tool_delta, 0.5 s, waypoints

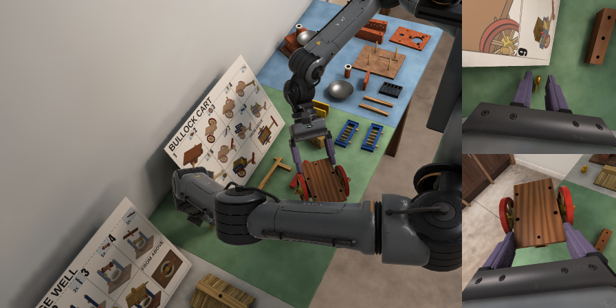R 112 1059 760, 15 64 -75, -98 -1 -21, 84. L -199 1195 687, 15 96 23, 84 0 -54, 26. Base. Camera 1234, -9 79 61, 99 12 0

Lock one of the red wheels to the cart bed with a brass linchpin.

R500501499500500500490 L496501526500500498500 B500500500
